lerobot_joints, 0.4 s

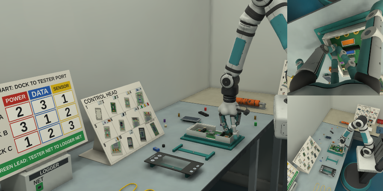R joints 32 25 136 -13 17 -23, 354 -205 47, -1 -7 -100, 100 5 -1, 0, tips 0 -8 147, 108 -35 133, 7 5 150, -6 4 149, -110 -36 132. Torso joints 700. Base. Camera 214 1349 616, 34 -91 -25, -94 -34 -3
{"j1.pos": 32.3, "j2.pos": 25.3, "j3.pos": 136.4, "j4.pos": -12.9, "j5.pos": 16.8, "j6.pos": -22.6, "grip.pos": 0, "thumb_x.pos": 0.0, "thumb_y.pos": -7.5, "thumb_z.pos": 147.3, "index_x.pos": 108.1, "index_y.pos": -35.4, "index_z.pos": 133.4, "middle_x.pos": 6.8, "middle_y.pos": 5.5, "middle_z.pos": 149.7, "ring_x.pos": -5.6, "ring_y.pos": 4.4, "ring_z.pos": 149.4, "little_x.pos": -110.2, "little_y.pos": -36.1, "little_z.pos": 131.6, "t1.pos": 699.9, "forward.pos": 0.0, "left.pos": 0.0, "turn_left.pos": 0.0}

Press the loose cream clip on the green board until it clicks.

{"j1.pos": 32.4, "j2.pos": 27.3, "j3.pos": 136.3, "j4.pos": -14.2, "j5.pos": 15.4, "j6.pos": -21.3, "grip.pos": 0, "thumb_x.pos": 0.0, "thumb_y.pos": -4.5, "thumb_z.pos": 145.5, "index_x.pos": 108.8, "index_y.pos": -35.5, "index_z.pos": 132.9, "middle_x.pos": 2.1, "middle_y.pos": 3.4, "middle_z.pos": 145.7, "ring_x.pos": -1.8, "ring_y.pos": 2.5, "ring_z.pos": 147.0, "little_x.pos": -109.8, "little_y.pos": -35.4, "little_z.pos": 132.3, "t1.pos": 699.0, "forward.pos": -0.1, "left.pos": 0.0, "turn_left.pos": 0.0}
